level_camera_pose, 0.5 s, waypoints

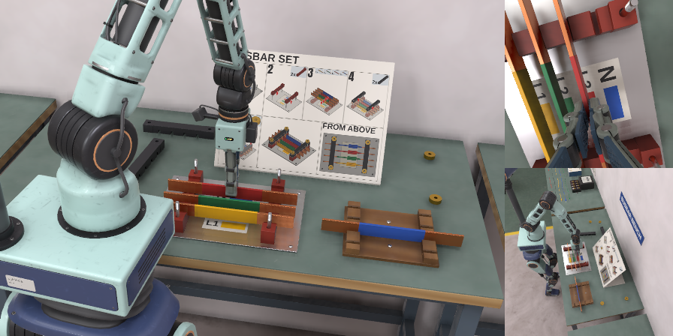R -20 801 1141, 0 100 0, 15 0 99, 4. Base. Camera 860, 2 55 84, 100 -3 0
R495700535500600500515500599004 B500500500

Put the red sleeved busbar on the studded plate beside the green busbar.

R495703535499600500515500599000 B501500500
